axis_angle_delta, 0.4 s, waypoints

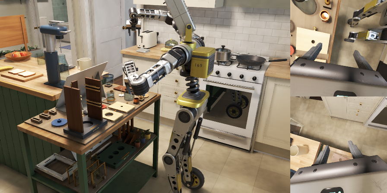R 558 -206 451, 25 -51 -82, -90 -44 0, 60. L 293 224 151, -6 -29 -95, -100 5 5, 101. Base. Camera -516 1631 804, 43 -82 -38, -88 -47 1

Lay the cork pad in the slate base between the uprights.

right position: 0.0 0.0 0.0
left position: -0.1 -8.0 1.7; rotation: -0.05 -0.14 -0.99 17.4
base: 0.0 0.0 0.0
